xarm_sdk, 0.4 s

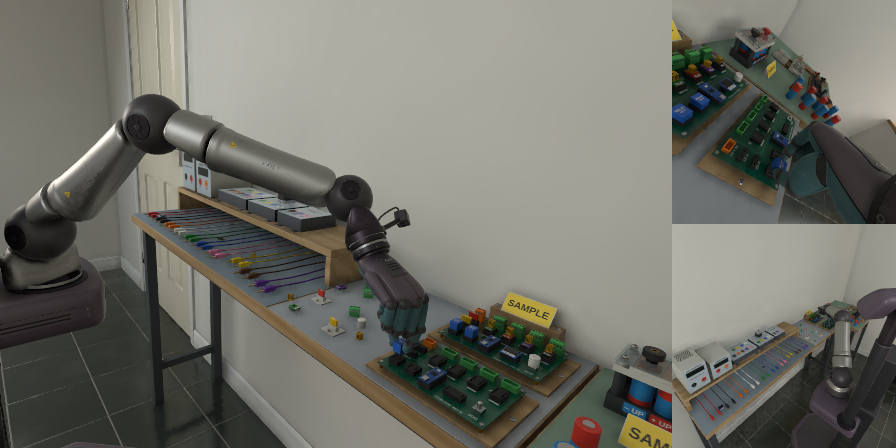R 434 -614 53, 0 -4 -100, -3 -100 4, 1, tips 16 36 124, 16 60 125, 7 45 62, -10 43 56, -22 42 51. Base. Camera -25 -961 375, 65 72 -24, 75 -66 6
arm.set_servo_cartesian([433.7, -614.1, 52.7, 177.5, 0.1, -1.8])
arm.set_gripper_position(13)
arm.move_thumb(15.8, 35.7, 123.7)
arm.move_index(15.6, 59.6, 125.1)
arm.move_middle(6.9, 44.8, 62.4)
arm.move_ring(-9.9, 43.2, 56.2)
arm.move_little(-21.9, 42.0, 51.0)
base.move(0.0, 0.0, 0.0)

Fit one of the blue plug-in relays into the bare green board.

arm.set_servo_cartesian([432.9, -611.5, 50.5, 177.8, 0.1, -1.0])
arm.set_gripper_position(0)
arm.move_thumb(19.9, 63.7, 110.6)
arm.move_index(21.5, 30.6, 111.1)
arm.move_middle(6.9, 44.8, 62.3)
arm.move_ring(-10.0, 43.4, 56.0)
arm.move_little(-21.5, 42.1, 51.1)
